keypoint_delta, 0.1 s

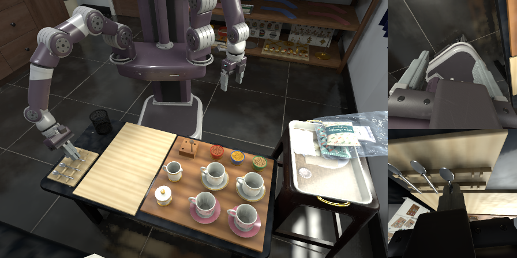R -504 777 577, 45 84 -31, 32 17 93, 4. L 158 598 834, 0 100 0, -80 0 -60, 78. Base. Camera 822, -1 73 69, 100 1 0

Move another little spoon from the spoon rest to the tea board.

R520461502496504506491504498 L500500500500500500500500500 B500500500
